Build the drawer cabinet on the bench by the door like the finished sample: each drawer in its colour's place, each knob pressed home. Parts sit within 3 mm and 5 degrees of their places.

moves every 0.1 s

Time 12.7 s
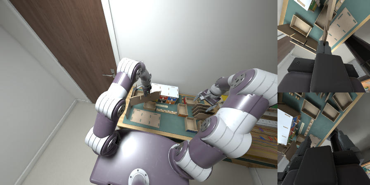C553 R621654333499600499553500415094e588550291 L520676368503600500520499402006e495565327

L514544470499527502500
L511547473500526502500
L509549477501523502500
L507547481501521501500
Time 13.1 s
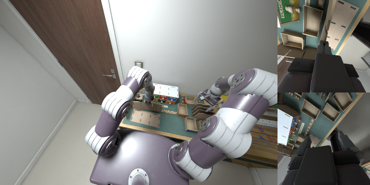C553 R621654333499600500553500415094e588550291 L525697358499600499484499401006e505577328

L503530488501513500500
hold
L499500499
hold
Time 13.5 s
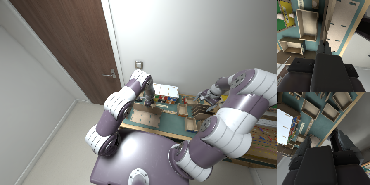C553 R621654333499600499553500415094e588550291 L526702356500600500476500403006e507583329

hold
L499503500
L498507500
L498508500
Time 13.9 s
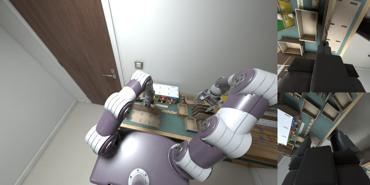C553 R621654333499600499553500415094e588551291 L526704356500600500476499403006e508584329

L498507500
L498507500
L499506499
hold
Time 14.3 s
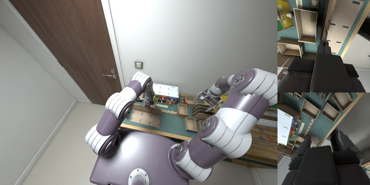C553 R621654333499600499553500415094e588551291 L526707356500600500476500403006e508587330

hold
hold
L504500497
L515499492
L525499489500499500500
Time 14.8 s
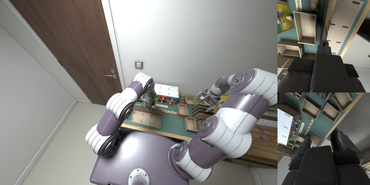C553 R621654333499600499553500415094e589551291 L530707354499600500476500403006e511588329

L529500488
L529500487
L527499487500499499500
L527499488
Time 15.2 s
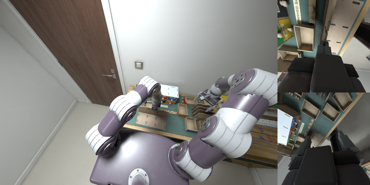C553 R621654333499600499553500415094e588551291 L542707350499600500477500403006e517590324

L527500489
L527500488500499499500
L526500488
L527499488
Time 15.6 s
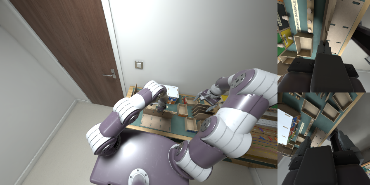C553 R621654333499600499553500415094e588551291 L553708345499600500478500402006e523592320

L527499488499499499500
L527500488
L527500488500499499500
L521499490
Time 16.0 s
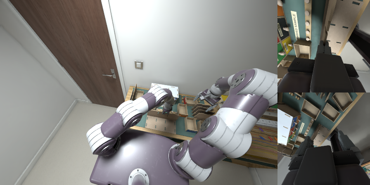C553 R621654333499600499553500415094e588551291 L565708341499600500480500402006e528597315

L510499495
hold
hold
hold
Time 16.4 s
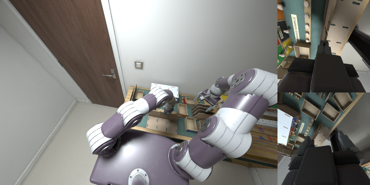C553 R621654333499600499553500415094e588551291 L566708341499600500480500402006e529598314

L499499499500499499513
hold
hold
L498500499500500500500
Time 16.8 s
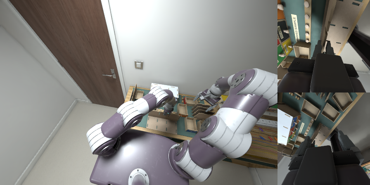C553 R621654333499600500553500415094e588550291 L566708341500600500480500402019e529597314

hold
hold
hold
hold
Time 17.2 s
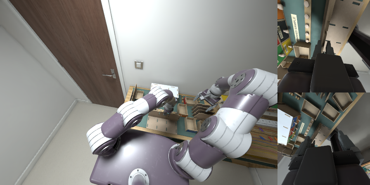C553 R621654333499600499553500415094e588551291 L566708340500600500480500402019e529598314

hold
hold
hold
hold
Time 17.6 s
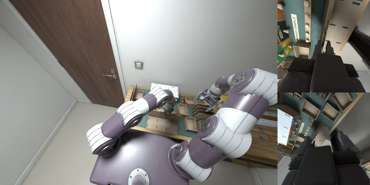C553 R621654333499600499553500415094e588550291 L566708340500600500480500402019e529598314

L498487499
L497476501
L494473507
L488479514
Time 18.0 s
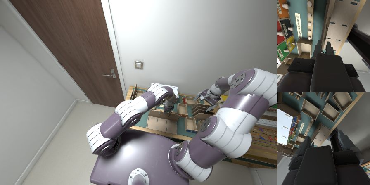C553 R621654333499600500553500415094e588550291 L564700343500600500480500402019e527591314

L480488527499500501500
L472495538
L469498544500500501500
L468499544
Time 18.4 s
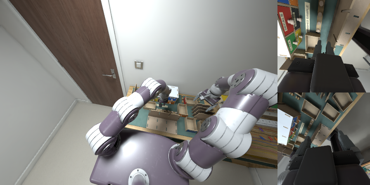C553 R621654333499600499553500415094e588551291 L553698358499600499480498402019e520591322

L467499543
L467498543501500500500
L466497542502500500500
L467496542
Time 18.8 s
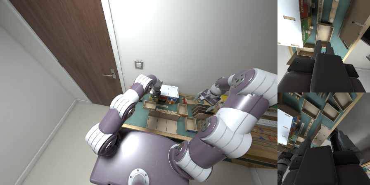C553 R621654333499600500553500415094e588550291 L540697377499600499480499402019e511594332

L465495542
L466495538501500500500
L478496523
L491498507
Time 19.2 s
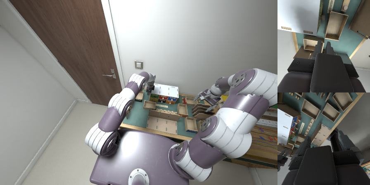C554 R621654332499600499553500415094e588550290 L529696389499600500480500402019e503598338

hold
L500499498
hold
B500496500
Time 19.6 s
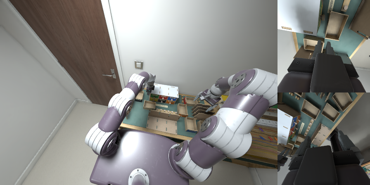C553 R621654333499600500553500415094e588550291 L529696389499600500480500402019e503598339

B500490500
B500483500
B500476500
B500469500
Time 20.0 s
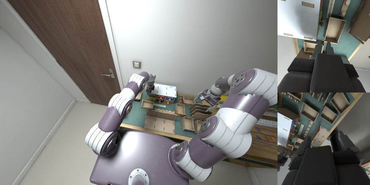C554 R622653332500600499553500415094e588550291 L530696389499600500480500402019e503598339

B500462500
B500456500
B500451500
B500446500
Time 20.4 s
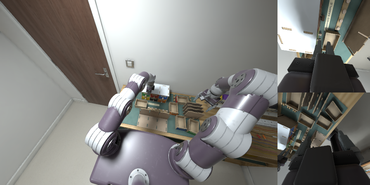C553 R621653332499600499553500415094e586550291 L530696389499600500480500402019e501598339

B500441500
B500438500
B500434500
B500432500
